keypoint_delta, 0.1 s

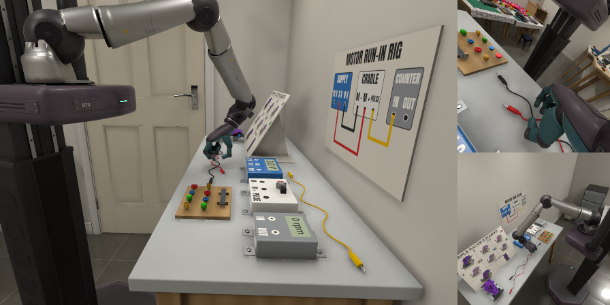R -33 282 858, 4 99 -12, -95 0 -30, 12, tips 17 28 106, 18 66 107, 6 43 74, -10 40 66, -21 39 60. Base. Camera 315, 0 28 96, 100 -1 0

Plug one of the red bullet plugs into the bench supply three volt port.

R506509486504500502495500499t500500500i500500500m500500500r500500500l500500500
